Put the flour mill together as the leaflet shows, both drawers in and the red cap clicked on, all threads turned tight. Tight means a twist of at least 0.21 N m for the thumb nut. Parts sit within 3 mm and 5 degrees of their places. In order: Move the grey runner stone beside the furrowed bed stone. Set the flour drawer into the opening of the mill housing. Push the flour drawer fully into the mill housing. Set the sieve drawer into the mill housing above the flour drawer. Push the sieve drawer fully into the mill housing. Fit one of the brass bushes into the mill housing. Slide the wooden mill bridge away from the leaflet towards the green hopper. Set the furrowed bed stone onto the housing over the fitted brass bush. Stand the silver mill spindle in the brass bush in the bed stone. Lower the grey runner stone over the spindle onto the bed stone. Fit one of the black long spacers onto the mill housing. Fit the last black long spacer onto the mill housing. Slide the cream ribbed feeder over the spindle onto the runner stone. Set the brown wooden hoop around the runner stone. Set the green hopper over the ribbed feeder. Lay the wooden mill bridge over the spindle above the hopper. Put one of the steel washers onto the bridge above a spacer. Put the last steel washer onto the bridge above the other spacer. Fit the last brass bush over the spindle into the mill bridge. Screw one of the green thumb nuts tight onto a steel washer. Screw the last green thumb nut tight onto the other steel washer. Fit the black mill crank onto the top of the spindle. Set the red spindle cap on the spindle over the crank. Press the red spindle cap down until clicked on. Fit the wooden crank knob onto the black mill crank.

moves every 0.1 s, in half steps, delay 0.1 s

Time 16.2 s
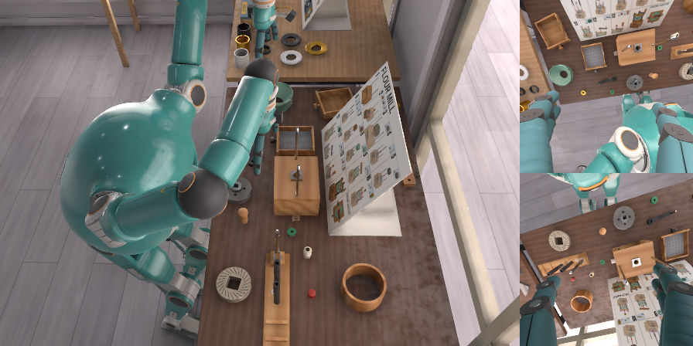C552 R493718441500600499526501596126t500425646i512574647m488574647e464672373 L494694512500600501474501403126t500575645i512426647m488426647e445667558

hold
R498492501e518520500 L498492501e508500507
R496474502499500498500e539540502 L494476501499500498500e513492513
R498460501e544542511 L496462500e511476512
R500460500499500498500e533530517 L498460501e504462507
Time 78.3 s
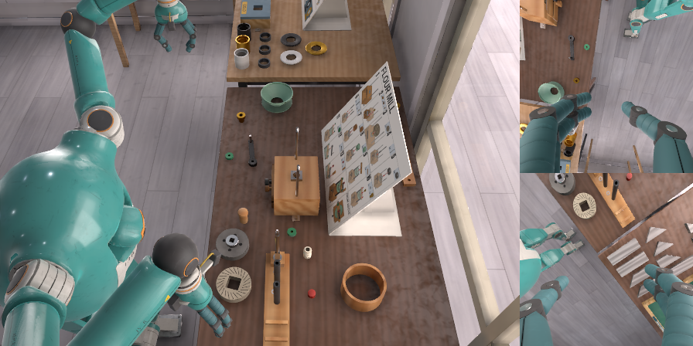C552 R458720336500600500581500441107t500437645i512562647m488562646e408674282 L429707537501600501400501490042t500530645i512471647m488471647e363684533

B499514485
B499517482
B499520479
B499522476
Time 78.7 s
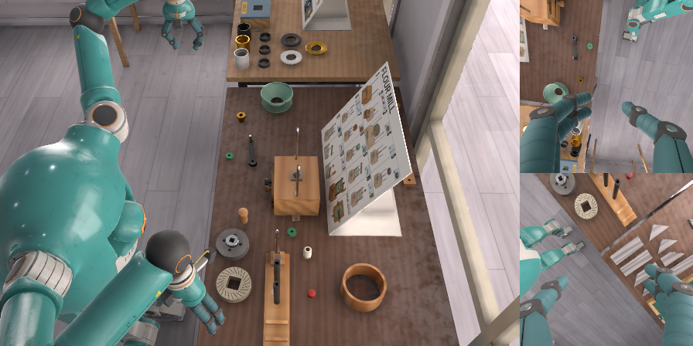C552 R455720338500600500578500438107t500437645i512562647m488562646e402674286 L435707540501600501400501495042t500530645i512471647m488471647e368684539

B500524474
B500527471
B499529469
B499531467
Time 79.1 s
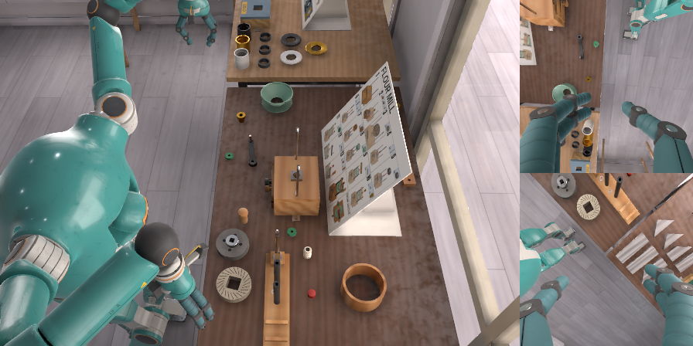C552 R450720342500600500573500432107t500437645i512562647m488562646e393674294 L446707545501600501400501503042t500530645i512471647m488471647e379684549

L499500503 B499532465
B499534463
B499536462
B499537460
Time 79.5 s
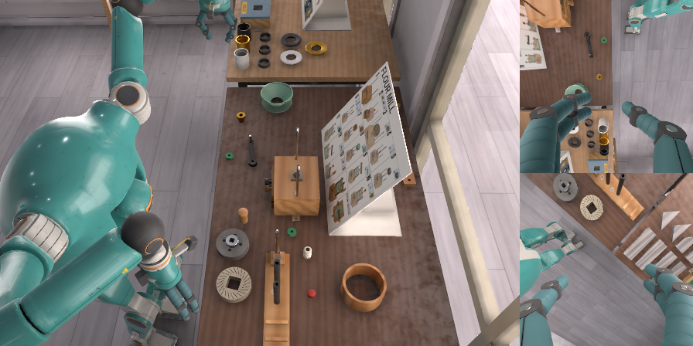C552 R444720347500600500567500426107t500437645i512562647m488562646e382674305 L458707549501600501401501512042t500530645i512471647m488471647e395684561

B500538459
B500539459
B499539458
B499539458
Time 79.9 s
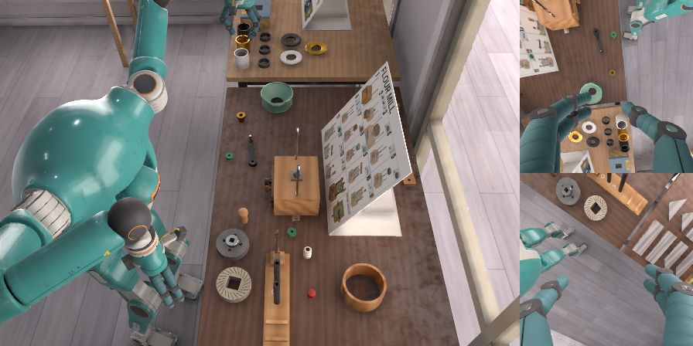C552 R436720355500600500556500417107t500437645i512562647m488562646e370674321 L479707554501600501403501525042t500530645i512471647m488471647e415684572

B499540457
B499540457
B499539458
B500538459
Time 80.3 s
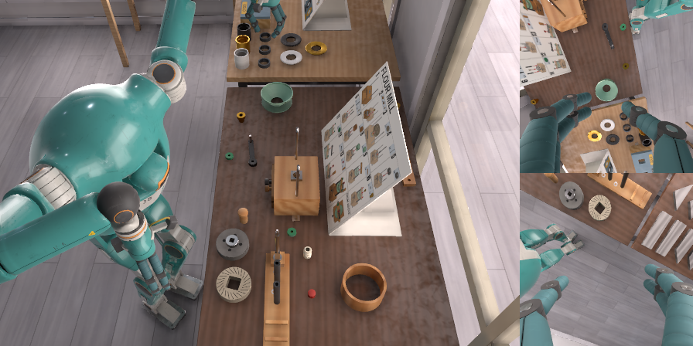C552 R430720363500600500545500411107t500437645i512562647m488562646e360674338 L498707555501600501407501538042t500530645i512471647m488471647e437684582

B500537460
B499537460
B499536461
B499535463
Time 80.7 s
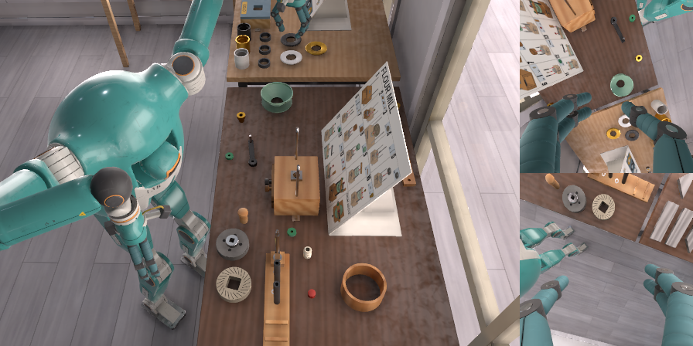C552 R425720372500600500533500406107t500437645i512562647m488562646e353674355 L516707553501600501413501549042t500530645i512471647m488471647e459684588

B499533464
B499531466
B499529469
B499528471
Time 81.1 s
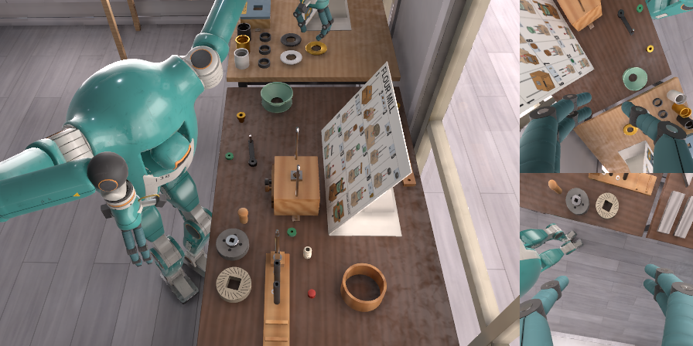C552 R422720380500600500523500403107t500437645i512562647m488562646e348674372 L532707551501600500419501558042t500530645i512471647m488471647e479684591

B500525473
B500523475
B499520478
R499500498502500499500 B499517481
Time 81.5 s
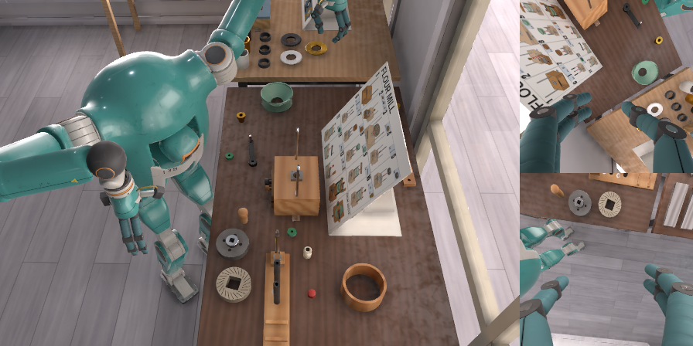C552 R420720387500600500514500401107t500437645i512562647m488562646e346674384 L545707547501600500424501565042t500530645i512471647m488471647e495684592

B499515484
B499512487
B500510490
B500507493
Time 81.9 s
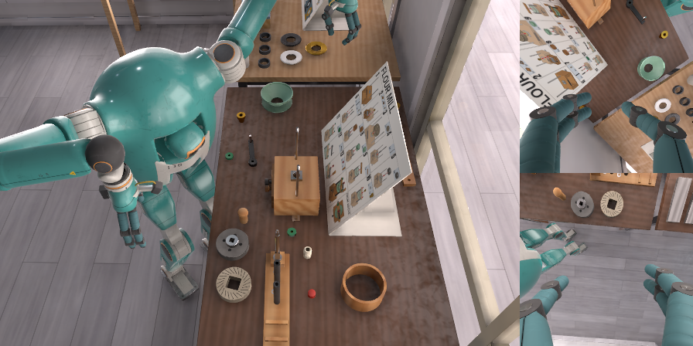C552 R419720391500600500509500400107t500437645i512562647m488562646e344674392 L551707545501600500427501569042t500530645i512471647m488471647e504684592

B500503496
hold
hold
hold
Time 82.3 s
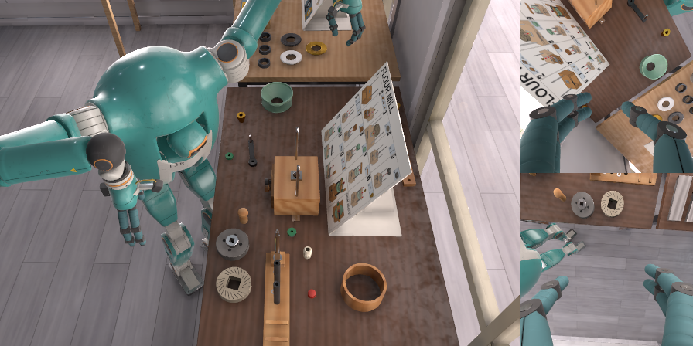C552 R419720391500600500508500400107t500437645i512562647m488562646e344674394 L553707544501600500428501570042t500530645i512471647m488471647e507684591

hold
L513514507500494500500
L524528512500482500500
L533540517500462500500
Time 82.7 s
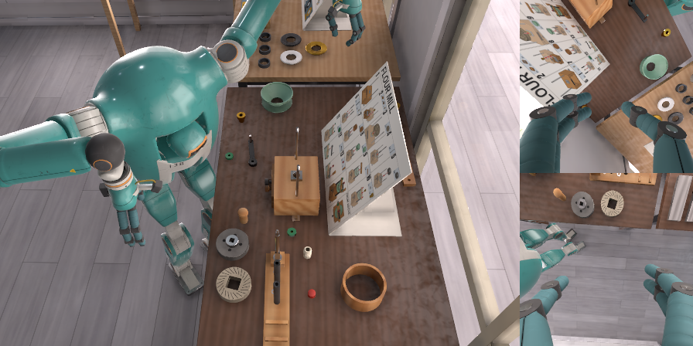C552 R419720391500600500508500400107t500437645i512562647m488562646e344674394 L554708544501600500427501568042t500530645i512471647m488471647e506684592

L540548518500446500500
L543550519500434500500
L541550519500430500500
L540550518500428500500
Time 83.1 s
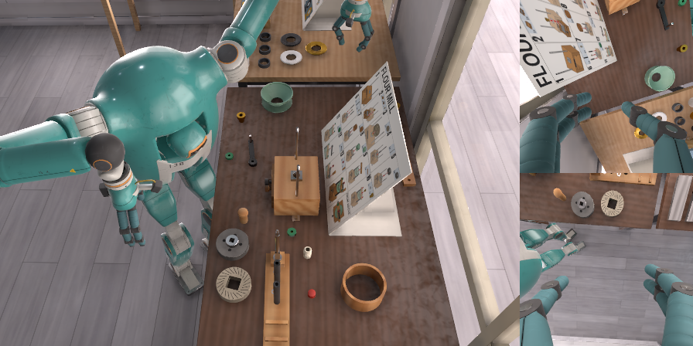C552 R419720391500600500508500400107t500437645i512562647m488562646e344674394 L562718548501600501407500537042t500530645i512471647m488471647e506682591

L540550518500428500500
L542550517500428500500e514502493
L541550515499430498500e518504491
L543554514499428498500e519504488
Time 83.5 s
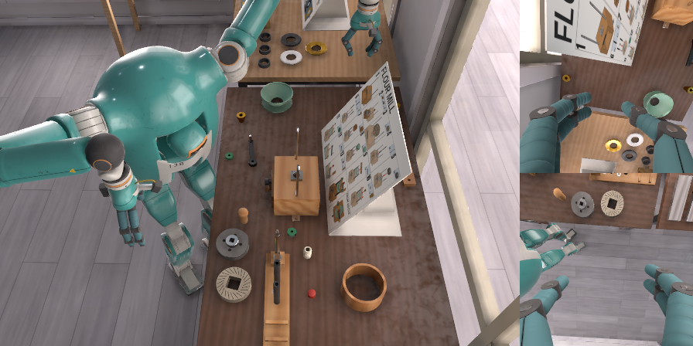C552 R419720391501600500508500400107t500437645i512562647m488562646e344674394 L571729552500600501401500484042t500530645i512471647m488471647e508681590

L546558515500430500500
L552564514500442500500
L558574513501456497500
L562580511501476497500
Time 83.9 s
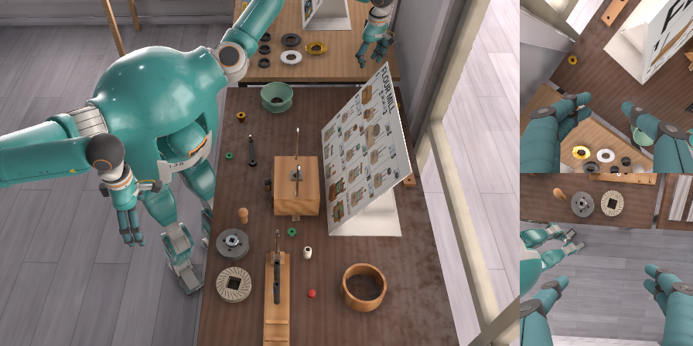C552 R419720391501600500508500400107t500437645i512562647m488562646e344674394 L582742555499600501422500438042t500530645i512471647m488471647e514683586

L565584509
L566584507
L566586507
L565586505
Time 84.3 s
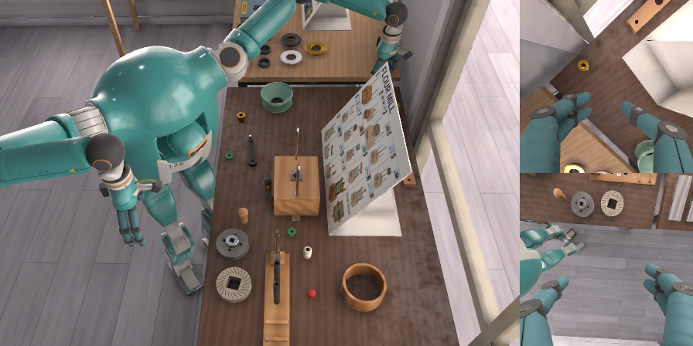C552 R419720391501600500508500400107t500437645i512562647m488562646e344674394 L596760557500600501429500430042t500530645i512471647m488471647e525689578

L564586503
L558576500
L551564499
L536548500
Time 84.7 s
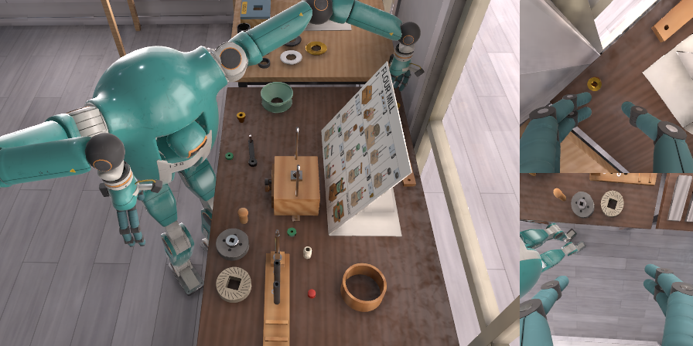C552 R419720391501600500508500400107t500437645i512562647m488562646e344674394 L609778558500600501429500430042t500530645i512471647m488471647e537701567

L522532500
L512514501
hold
hold
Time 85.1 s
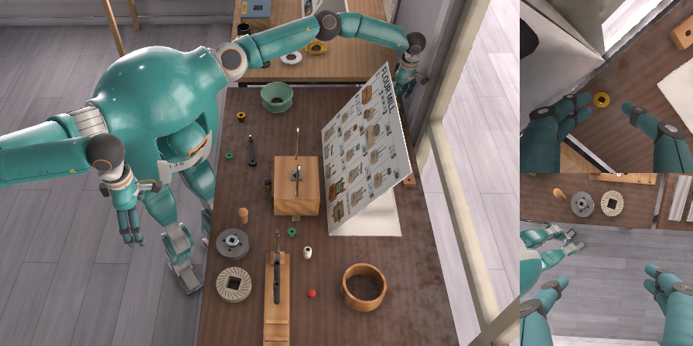C552 R419720391501600500508500400107t500437645i512562647m488562646e344674394 L615785558500600501428500430042t500530645i512471647m488471647e542709560

hold
L497504513
L495512521498498501500
L494530523
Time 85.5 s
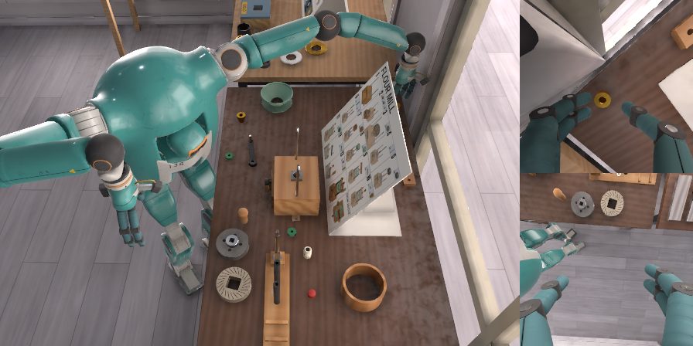C552 R418720391501600500508500400107t500437645i512562647m488562646e344674394 L614786558500600501428501431042t500530645i512471647m488471647e542709560

L498544519
L499546512
L499538507
L501530506
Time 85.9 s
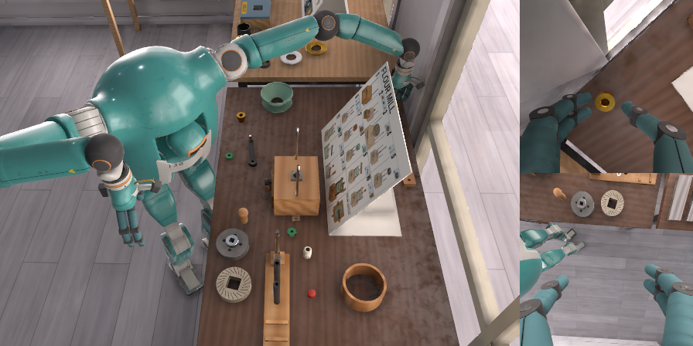C552 R418720391501600500508500400107t500437645i512562647m488562646e344674394 L614793560504600502427504432042t500530645i512471647m488471647e541710562

L500524504
L499518503
hold
hold
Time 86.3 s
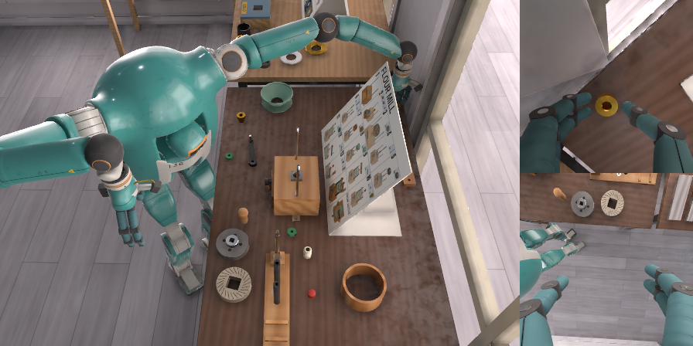C552 R418720391501600500508500400107t500437645i512562647m488562646e344674394 L614797561506600500427504432042t500530645i512471647m488471647e541712562

Lt500492500i500509500m500508500
Lt500489500i500512500m500512500
Lt500494500i500504500m500504500
Lt500494498i500505498m500505498
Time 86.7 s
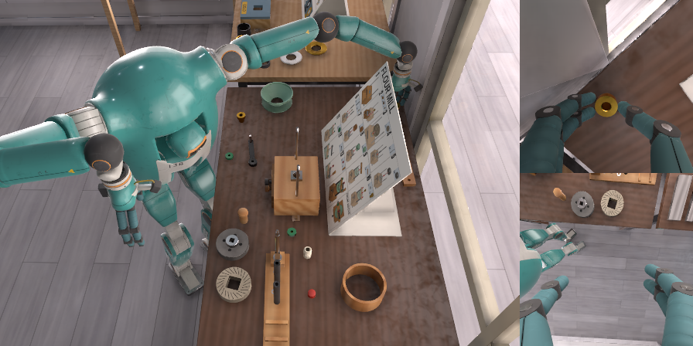C552 R418720391501600500508500400107t500437645i512562647m488562646e344674394 L614797561505600500427504431027t500523645i512479647m488479647e541712562

Lt500484494i500512496m500512496
Lt500477490i500519493m500519493
Lt500476489i500520493m500520493
Lt500476489
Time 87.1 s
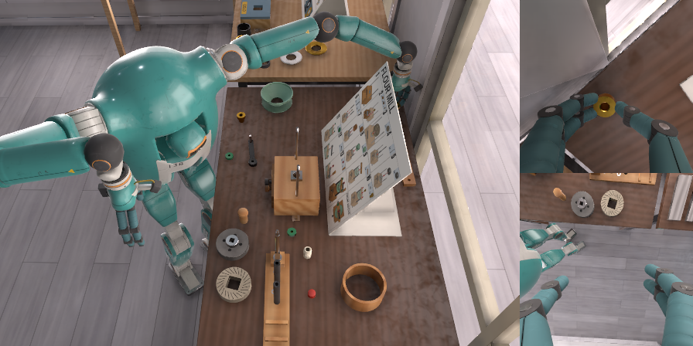C552 R418720391501600500508500400107t500437645i512562647m488562646e344674394 L614797561505600500427504431022t500520644i512481646m488481646e541712562

Li500518493
Lt500477490i500517494
Lt500478491m500518494
L500494500t500479491i500516494
L500476500
